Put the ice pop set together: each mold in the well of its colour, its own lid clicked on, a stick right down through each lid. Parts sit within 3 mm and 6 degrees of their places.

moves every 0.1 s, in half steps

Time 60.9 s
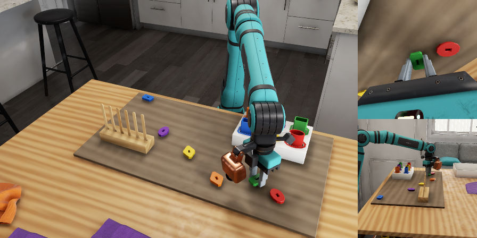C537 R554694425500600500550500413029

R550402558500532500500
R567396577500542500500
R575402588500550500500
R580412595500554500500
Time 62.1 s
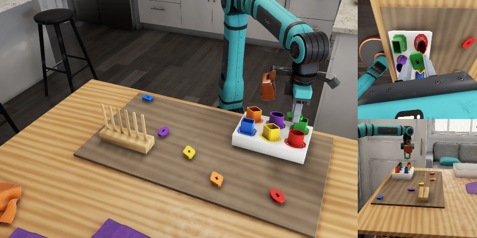C537 R588662463499600500475499403029

R565512576501542498500
R547524554501530498500
R528528534501518498500
R514526518
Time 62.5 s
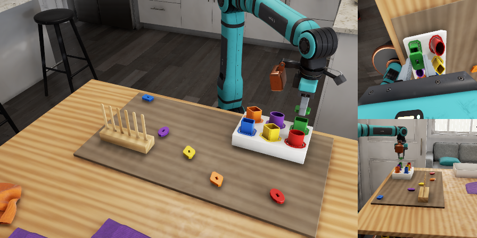C537 R597665472500600500458500409029

R505516509
R502508505500502500500
hold
hold
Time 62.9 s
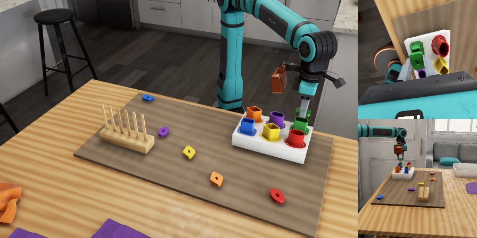C537 R597667473500600500456500410029

hold
hold
R499508502493500510500
R497518501487500518500
R497524501481500524500
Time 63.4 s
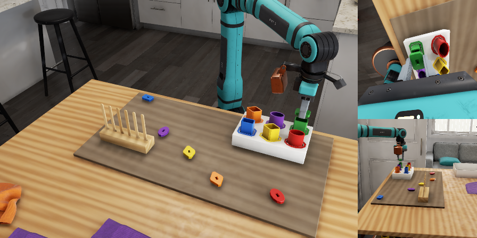C537 R597668473498600499456498410029

R497522501481500524500
R496516503
R498510504
R503506504
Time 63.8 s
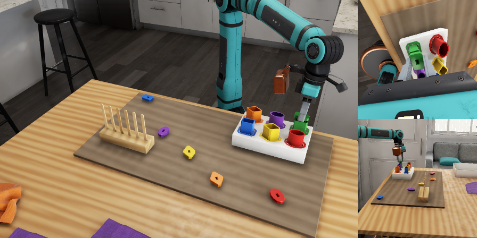C537 R597671473486599491457485411029

R508502506
R511500505501500498500
R510498507503500495500
R506500505508500488500
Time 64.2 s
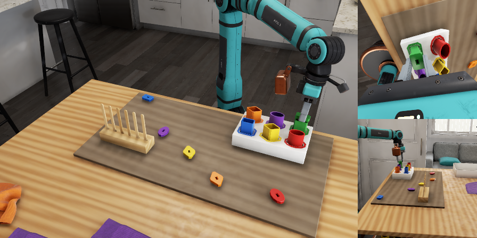C537 R598672473487599491457486411029

R505502504512500484500
R501502503514500480500
R497502501515500478500
R496502500
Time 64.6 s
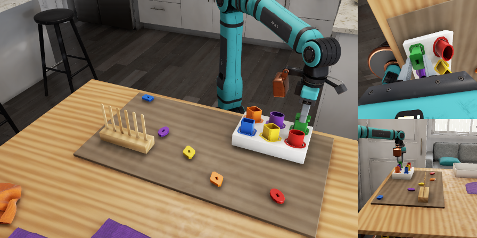C537 R599673473495600497456495410029

R493504501
hold
hold
hold
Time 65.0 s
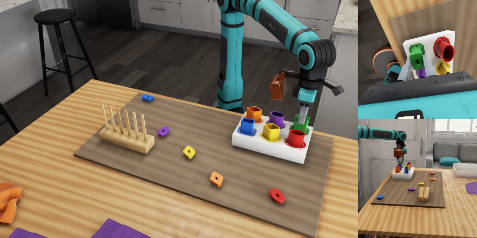C537 R598673473500600500456499410029

R499498502
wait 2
R499498502500500500510
R499498502500500500509
hold
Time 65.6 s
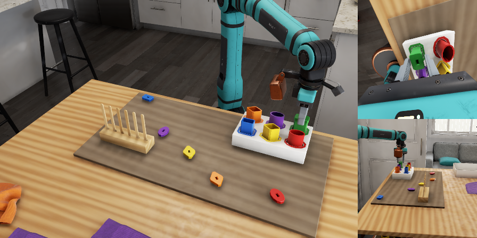C537 R598674473500600500456500410038

hold
R500490504
R500480504
R500472504
R499472502
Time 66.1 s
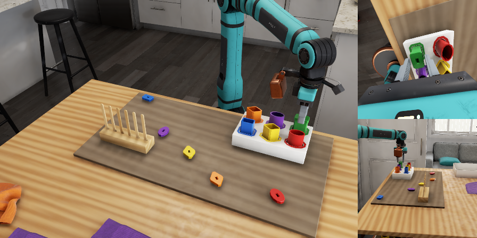C537 R598672473500600500456500410038

R499478502
R499486502
hold
R501494503
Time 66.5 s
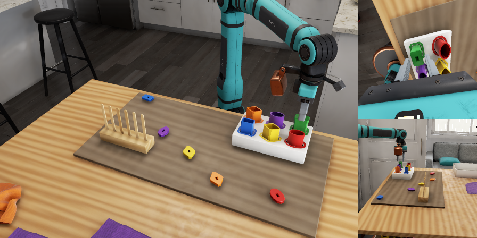C537 R598669473500600500456500410038

R501496503500500500475
hold
hold
hold
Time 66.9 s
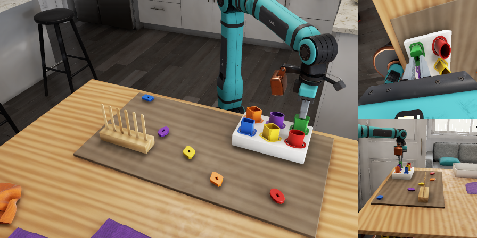C537 R598669473499600500456500410013

hold
R498504504
R498510504
R498518504
R499524502
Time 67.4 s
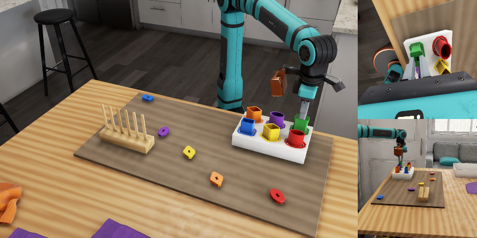C537 R598670473500600500456500410013

R501526503
R501532503
R499534502
R499536502
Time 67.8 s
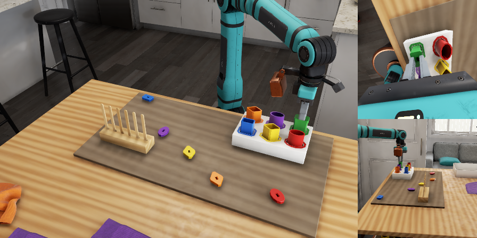C537 R598671473500600499456499410013

hold
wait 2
R500516500
R498498499
R481478489502506501500
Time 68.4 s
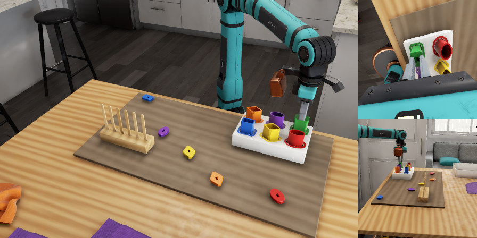C537 R598671473500600500456500410013

R459460475502514501500
R424456456500526500500
R395466442500534500540
R375486428500540500540
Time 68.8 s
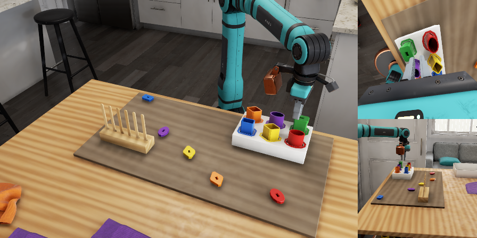C537 R591667469500600500449500414013

R366502423500544500533
R363514421499544502500
R363522421499546502500
R363528421499546502500
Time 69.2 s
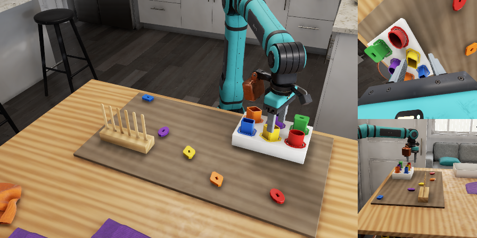C537 R569667456500600501429501429056

R363534420499544502500
R365540421499544502500
R367544421499544502500
R368552424499544502500
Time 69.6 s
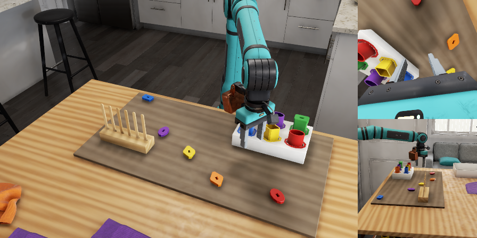C537 R549673444500600501415501447056

R370556425499542502500
R381562430499538502500
R394564439499534502500
R420558454497526501500
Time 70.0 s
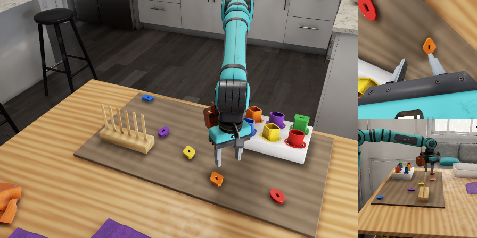C537 R530682432500600501406500466056

R447548472497518501500
R471536486
R487522496
hold
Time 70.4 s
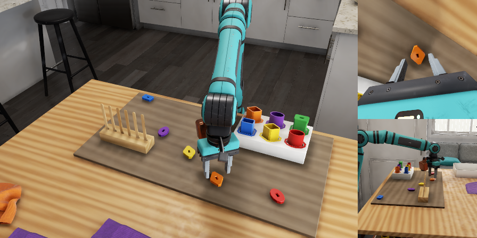C537 R524689429500600500404500473056

R497506501
R499502502
hold
hold
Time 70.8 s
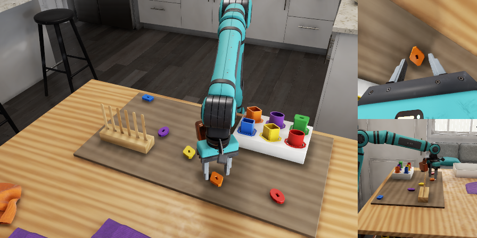C537 R523690429500600500404500474056

hold
R500508500500502500500
R500520500500504500500
R500526500
R500524500
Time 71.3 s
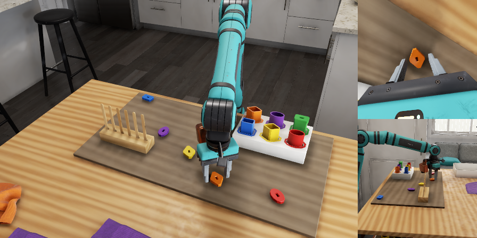C537 R523693428500600500403500475056

R500518500500502500500
R501510503
hold
R501500503
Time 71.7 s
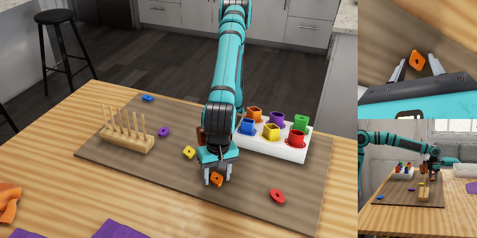C537 R523695428500600500403500476056

hold
R499498502500500500460
R499498502500500500460
R499498502500500500460
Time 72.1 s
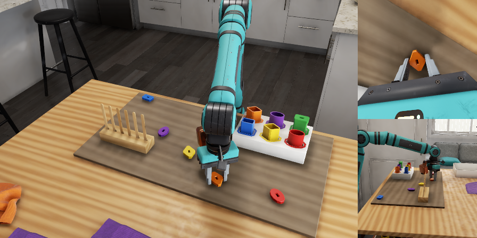C537 R523696428500600500403500476039

R499498502500500500490
R502488505500498500490
R504472511500496500490
R514450527500490500500
R527428549500482500500
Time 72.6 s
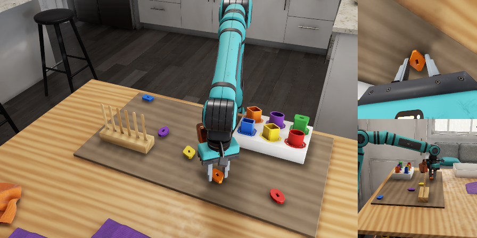C537 R524692430500600500404500473039

R542416574500472500500
R554412594500466500500
R561416608500460500500
R566422615500456500500
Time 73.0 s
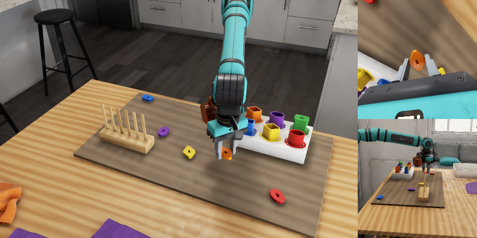C537 R532679443499600500410499457039

R570430621500454500500
R572434625501452498500
R574440626501450498500
R575446628501450498500
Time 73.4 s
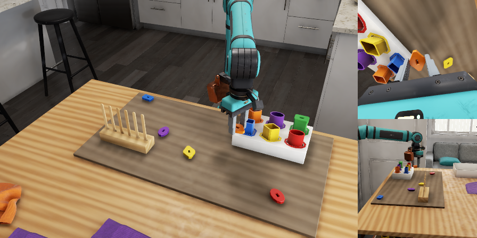C537 R542671458499600500421500438039

R575452628500450500500
R576458631500450500500
R573470627500450500500
R569484618501454498500
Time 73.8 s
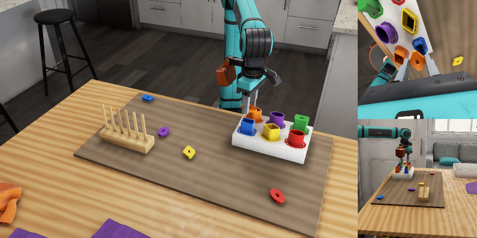C537 R555664480499600500443499418039

R554500598501462498500
R540512569501474498500
R524518543500484500500
R512516521
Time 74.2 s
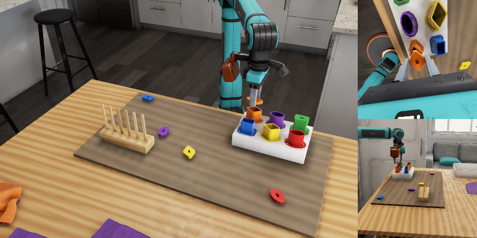C537 R561666490500600500455500411039

R506512510
R502508505
R503502504500500500500
R501500503
